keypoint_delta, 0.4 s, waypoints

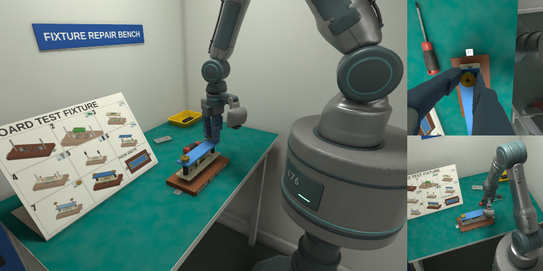R 40 373 753, 0 100 0, 57 0 -82, 28. Base. Camera 483, 0 43 90, 100 0 0

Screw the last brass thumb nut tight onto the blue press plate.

R485500500542501502457501498 B500500500
